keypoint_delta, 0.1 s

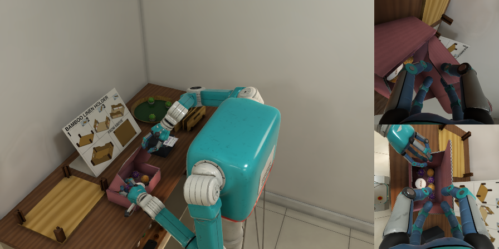R -187 998 1165, -63 75 -22, -40 -7 91, 27, tips 0 -20 123, 20 0 123, 0 20 123, -20 0 123. L -285 1133 1062, -64 21 74, -77 -26 -59, 26, tips 0 20 123, 20 0 123, 0 -20 123, -20 0 123. Base. Camera 1261, -1 60 80, 100 2 0

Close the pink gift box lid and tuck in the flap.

R448462497526520511531524503t500500500i500500500m500500501r500500500 L500500500504501503497499498t500499500i499500500m500500500r500500500 B500500500
